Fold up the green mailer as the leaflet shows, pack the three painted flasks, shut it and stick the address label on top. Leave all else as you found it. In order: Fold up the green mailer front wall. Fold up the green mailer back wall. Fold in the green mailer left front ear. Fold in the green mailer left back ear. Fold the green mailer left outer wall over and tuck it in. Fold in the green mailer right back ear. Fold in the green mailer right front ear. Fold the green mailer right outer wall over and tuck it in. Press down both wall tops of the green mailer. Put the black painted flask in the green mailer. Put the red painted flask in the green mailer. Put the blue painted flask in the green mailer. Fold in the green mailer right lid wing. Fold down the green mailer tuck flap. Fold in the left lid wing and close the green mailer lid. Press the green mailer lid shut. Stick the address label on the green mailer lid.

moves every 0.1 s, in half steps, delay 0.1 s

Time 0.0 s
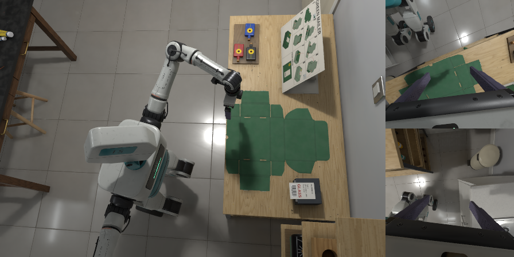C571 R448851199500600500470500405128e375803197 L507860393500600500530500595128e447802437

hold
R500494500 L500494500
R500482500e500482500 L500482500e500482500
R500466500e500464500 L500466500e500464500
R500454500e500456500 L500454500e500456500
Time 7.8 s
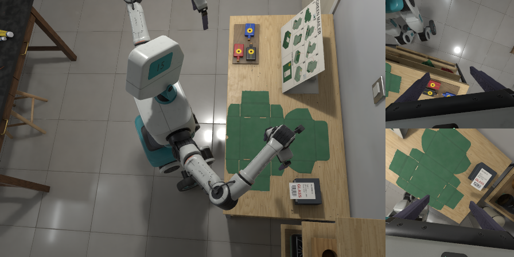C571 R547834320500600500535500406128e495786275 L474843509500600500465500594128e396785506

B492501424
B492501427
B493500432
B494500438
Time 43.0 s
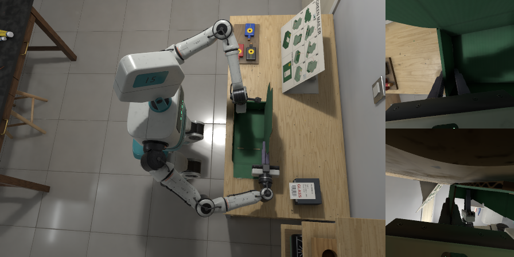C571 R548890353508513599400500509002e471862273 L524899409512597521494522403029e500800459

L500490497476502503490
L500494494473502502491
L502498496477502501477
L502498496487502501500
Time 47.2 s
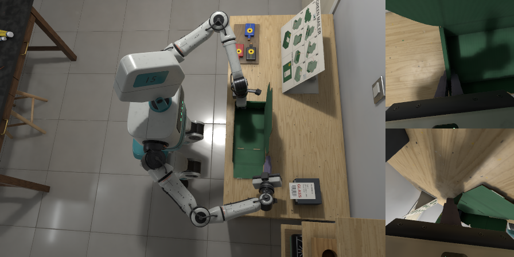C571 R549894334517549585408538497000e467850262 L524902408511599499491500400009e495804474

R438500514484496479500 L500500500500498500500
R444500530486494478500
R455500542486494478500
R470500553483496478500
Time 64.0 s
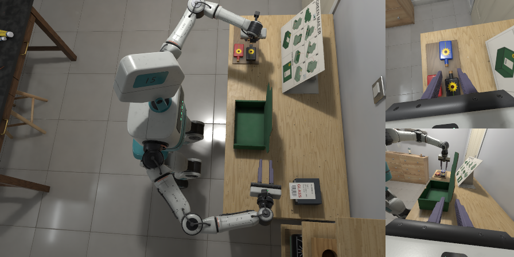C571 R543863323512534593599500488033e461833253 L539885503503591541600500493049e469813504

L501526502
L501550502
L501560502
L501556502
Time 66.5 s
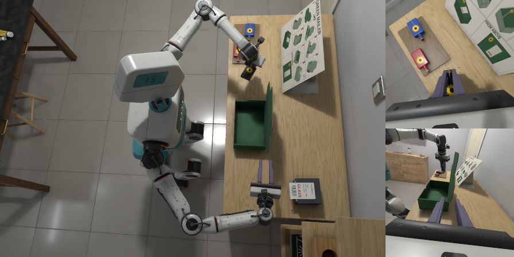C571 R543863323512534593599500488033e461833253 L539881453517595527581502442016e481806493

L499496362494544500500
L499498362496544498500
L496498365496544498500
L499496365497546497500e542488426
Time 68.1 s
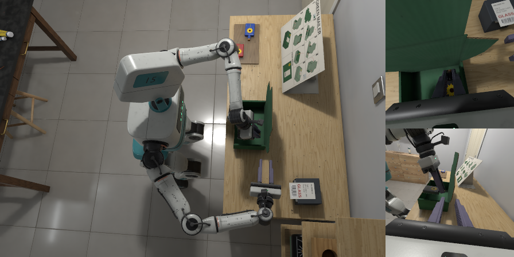C571 R543863323512534593599500488033e461833253 L538878359541591496490500401016e504802435

hold
hold
L500500503
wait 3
L506528500
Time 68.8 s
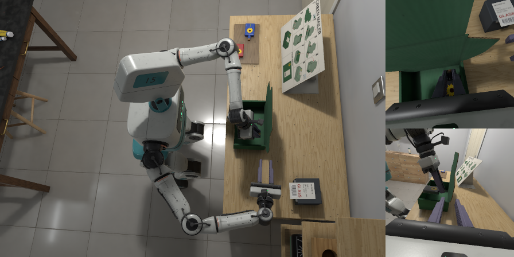C571 R543863323512534593599500488033e461833253 L538878360541591496490501400016e504802436

L511556501
L514568501500498500500
L513566502
L511566501
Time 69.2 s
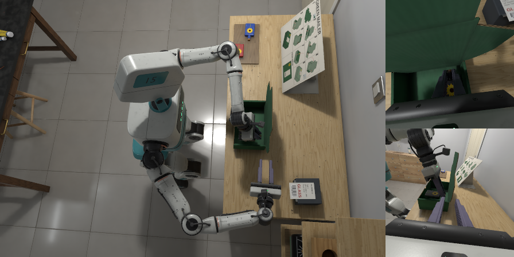C571 R543863323512534593599500488033e461833252 L541890360540591497491501400016e505810434

L513562502
L508542501500498500500
L504522502499498498516
L500508500
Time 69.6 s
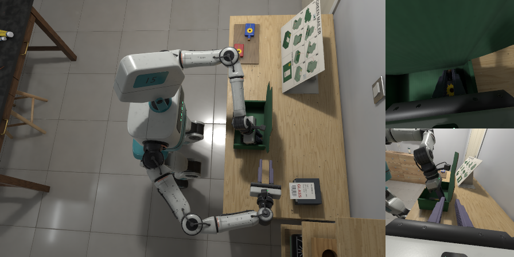C571 R543863323512534593599500488033e461833252 L543901360541591497492501400016e506815433

L500508500
hold
L500504500
hold
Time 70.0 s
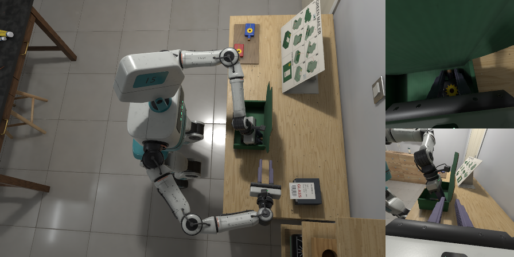C571 R543863323512534593599500488033e461833252 L543902360541591497492500400032e506816433

L497488500
L493444501
L486400505498498501500e490438516
L481394524498492504500
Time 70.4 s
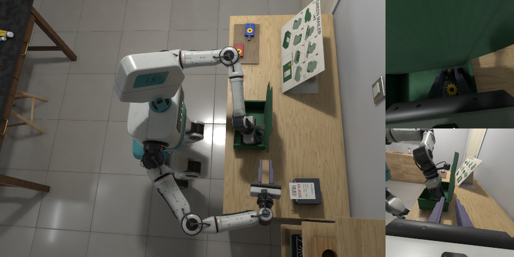C571 R543863323512534593599500488033e461833253 L542894360541591497492500400032e505809435

L480414547495484507504
L480456584492470509500
L480494613489460512507
L479510625488456513500
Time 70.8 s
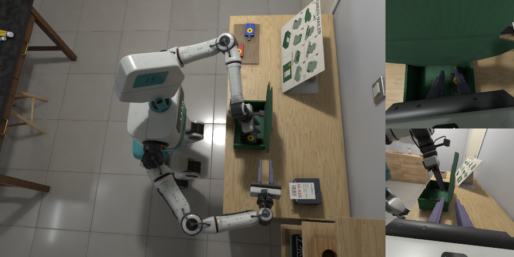C571 R543863323512534593599500488033e461833253 L537879374537593499509495401032e502802452

L480512626488454513504
L479512628491452514500e462506605
L479512628492452515500e455508598
L480510626493452514500e448516599
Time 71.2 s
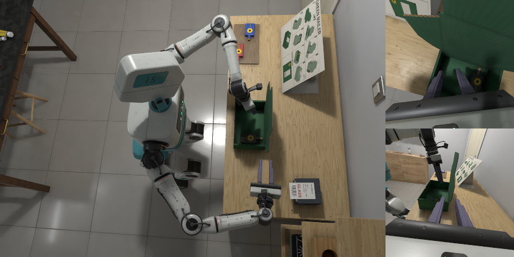C571 R543863323512534593599500488033e461833253 L533881399529596501539489409042e497804470

L479512628493452514505e440518592
L479510625495452512500
L479510625496452511503
L479510625498452510500
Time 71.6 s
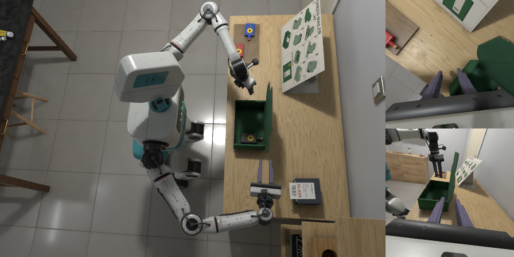C571 R543863323512534593599500488033e461833253 L529883427519598503570489430047e483808491

L479508625499452511500
L479508625499454511500
L479510625501452510505e431518542
L480508626502452509500
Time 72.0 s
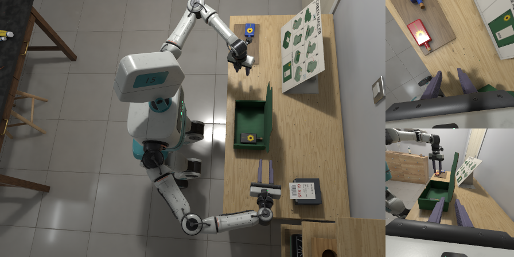C571 R543863323512534593599500488033e461833253 L524885454509599506591494460050e466814506

L484506615504456507500
L488506572502474506500
L496502522503492503500
hold
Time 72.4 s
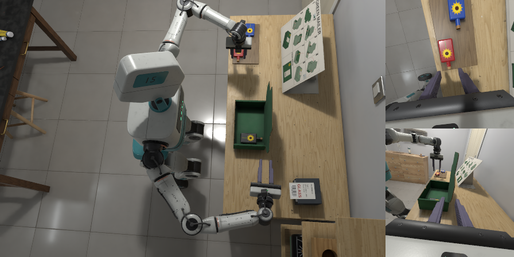C571 R543863323512534593599500488033e461833253 L519887477501600508599500490055e455818511

hold
hold
L500500500
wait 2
L502500499
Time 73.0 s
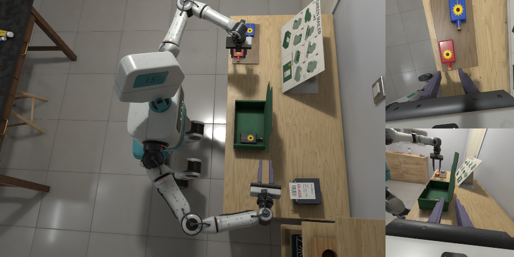C571 R543863323512534593599500488033e461833253 L519886477501600509599500490055e455818511

hold
hold
hold
L500526500500500500481
L498550501
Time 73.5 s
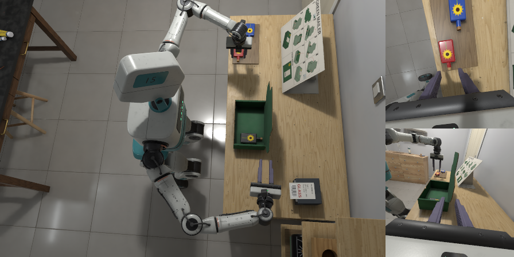C571 R543863323512534593599500488033e461833253 L520887477501600509599500490055e455818511

L500560503
L501556504
L501540513
L502520520500500500464
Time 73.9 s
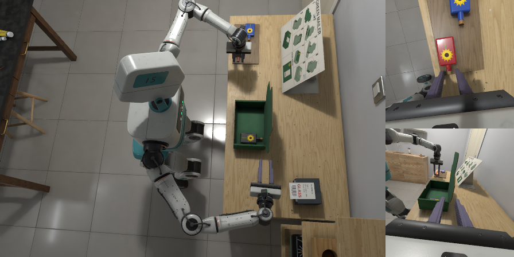C571 R543863323512534593599500488033e461833253 L520900478501600509599500489036e456821511

L502508514
L501504504
hold
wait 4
L500498503
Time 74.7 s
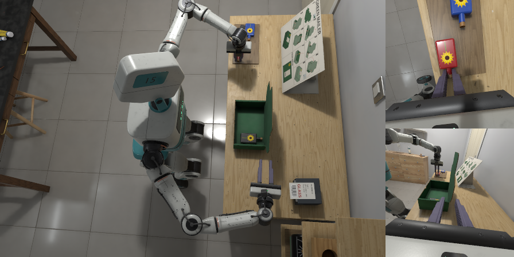C571 R543863323512534593599500488033e461833253 L520901480501600509599500490016e455821511

L500470503
L500436497
L500414479500508500500
L501414456500518500500
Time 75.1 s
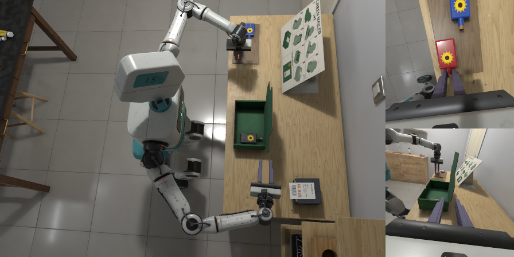C571 R543863323512534593599500488033e461833253 L520894480501600509599500490016e454821512

L501446419498534501500e539470481
L500480388500548503500e556462472
L500494375498554501500
L501496374497554503500
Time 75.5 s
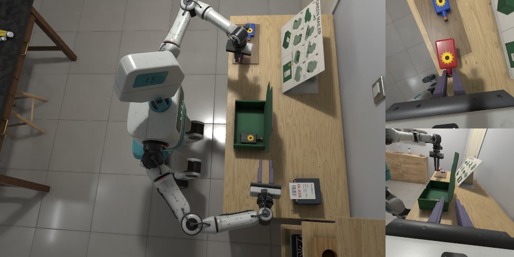C571 R543863323512534593599500488033e461833253 L520882463503600508594500466016e462814508

L501496374496554501500
L501496371497554500500
L500496372499556498500e571472430
L501496374499554498500e567474422
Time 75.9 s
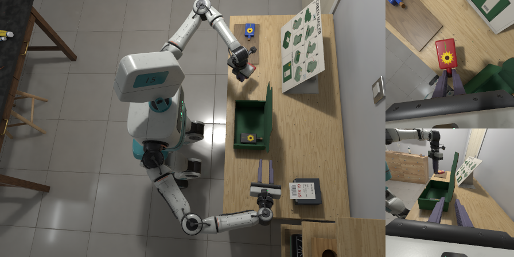C571 R543863323512534593599500488033e461833253 L521881435504600506572501430016e479809496

L503496375499554498500e564482415
L501496374497554500500e560490408
L503494373499554498500e553492403
L503496373500554497500e546494398
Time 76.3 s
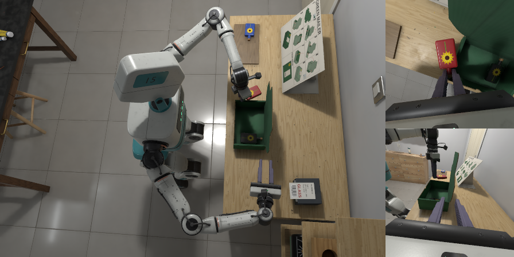C571 R543863323512534593599500488033e461833253 L521880407506600503536501407016e494804476

L501496374499554496500e537498396
L502496384499550496500e526500403
L502496429499530498500
L501498477499510498500
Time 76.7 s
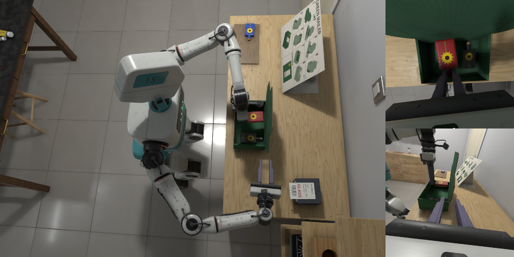C571 R543863323512534593599500488033e461833253 L521880380508600501496501400016e503804453

L503498500
hold
L501504502
L501528502
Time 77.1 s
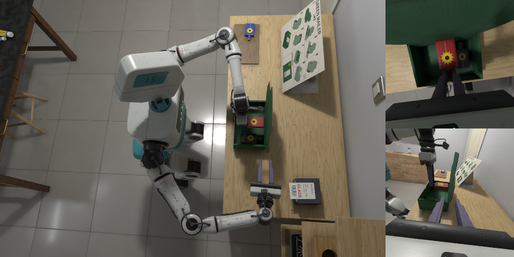C571 R543863323512534593599500488033e461833253 L521879377509600500492500400016e503804451

L501554502
L500566500
L500566500
L501566502
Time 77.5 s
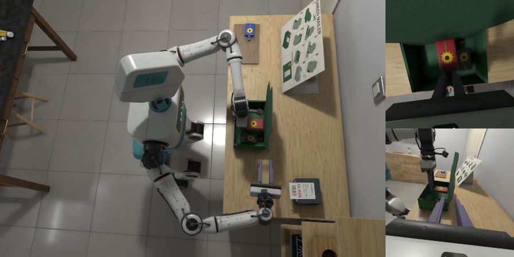C571 R543863323512534593599500488033e461833253 L521889377509600500492500400016e504809450

L500562500
L500544500
L500522500500500500516
L500508500
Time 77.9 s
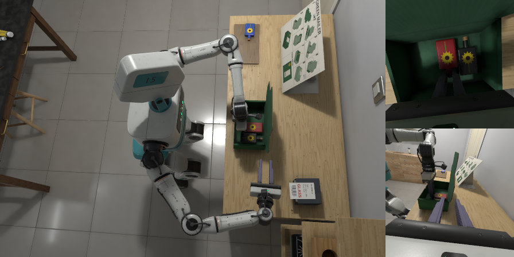C571 R543863323512534593599500488033e461833253 L521902377509600500492501400016e506815449

hold
hold
hold
hold
L500488500
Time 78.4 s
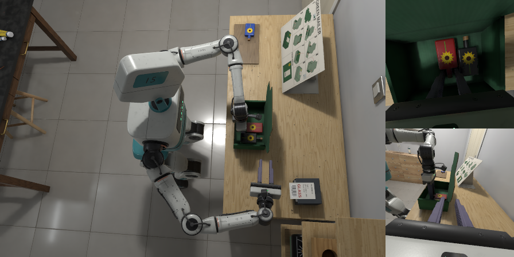C571 R543863323512534593599500488033e461833253 L521903377509600500492500400032e506816449

L500444500
L500398503500498500500
L503392524500492500500
L506416553498482501504e478454554
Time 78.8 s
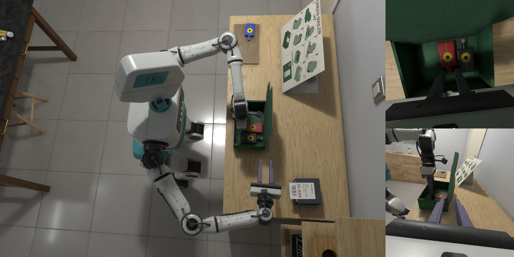C571 R543863323512534593599500488033e461833253 L521891377509600500493500400032e505810451

L511456589498472501500e472472578
L515490617500462503506
L516506627500458503500
L516510627501458502509
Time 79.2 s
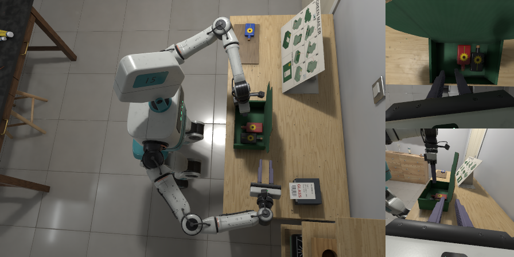C571 R543863323512534593599500488033e461833253 L524880395508600500513499401032e498804467

L514508626501458502500
L516508627501458502511
L516508627501460502500e440512574
L517506626501460502500
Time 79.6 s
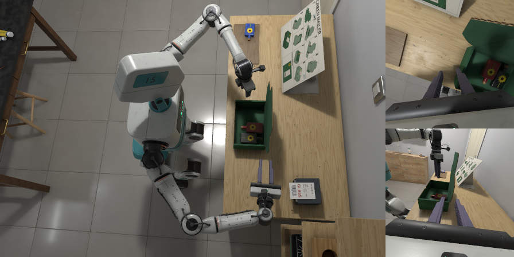C571 R543863323512534593599500488033e461833253 L527882424507600502544499410043e486808488

L517506626501458502500
L516508627503458500505
L516508627503458500500
L514506626503458500500
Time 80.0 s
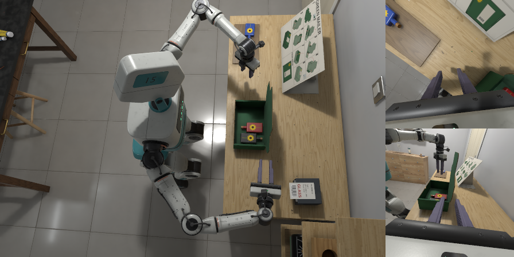C571 R543863323512534593599500488033e461833253 L530883452505600504570499429048e473812501

L517506626503460500500e459512526
L517506626503460500505e466508519
L517506626503458497500e475508514
L516506627503458497500
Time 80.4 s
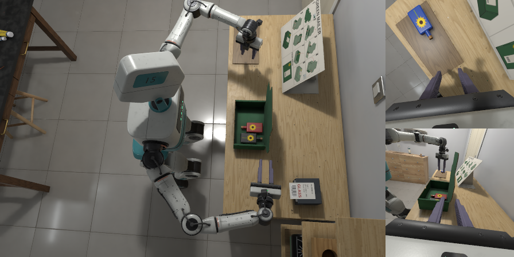C571 R543863323512534593599500488033e461833253 L533885480503600506589500454053e463816507

L516506627503460497500
L515506617504462499500
L511504570503476500500
L506500522502492499503
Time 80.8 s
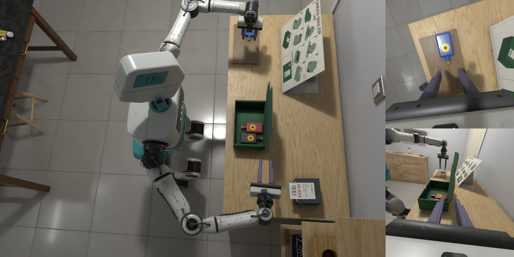C571 R543863323512534593599500488033e461833253 L536886508501600508599500484053e460818509

hold
hold
hold
hold
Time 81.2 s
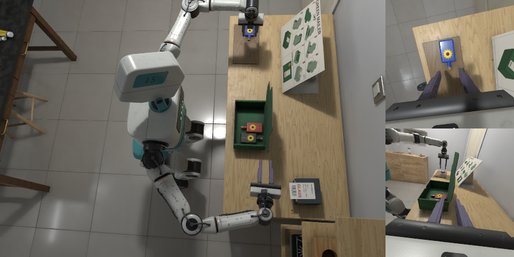C571 R543863323512534593599500488033e461833253 L537886511501600508599500488056e461818509

hold
L500526500500502500480
L501552502
L501562504
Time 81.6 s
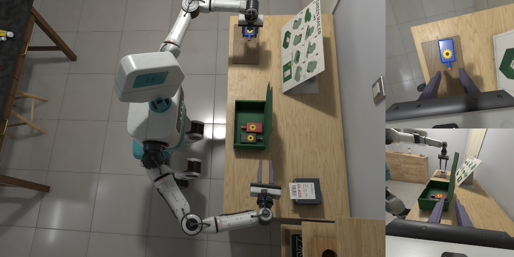C571 R543863323512534593599500488033e461833253 L537890511501600509599500487056e461818509

L502556506
L502538511
L503520519500500500464
L502508514
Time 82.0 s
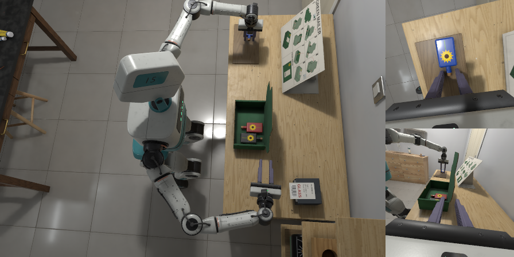C571 R543863323512534593599500488033e461833253 L537901514501600509599500487016e462821508

L501504504
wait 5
L500500503
L500472503
L497436497
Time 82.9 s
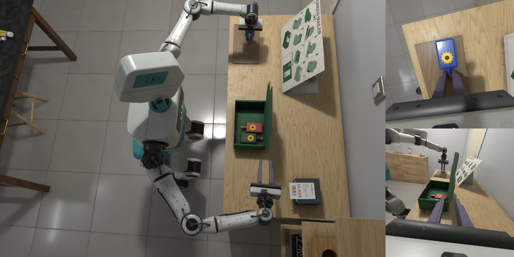C571 R543863323512534593599500488033e461833253 L537900514501600509599500487016e462821508

L486414483500506500500e480478507
L468414467500512500500
L446446438500522503500
L429480413500532503500
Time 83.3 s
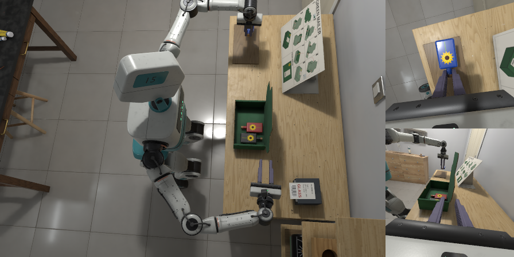C571 R543863323512534593599500488033e461833253 L534885510502600508598499483016e457818510

L429496398498540501500
L438498387497542503500
L448498380495544504500
L457498378497544503500
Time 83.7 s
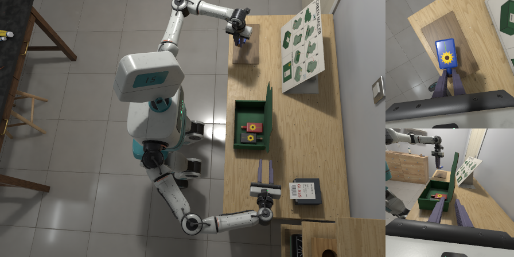C571 R543863323512534593599500488033e461833253 L520882489504600508590500456016e448821513

L463498376497544503500
L469498373497546503500e548472482
L476498372498546501500e563460472
L484496373500546500500
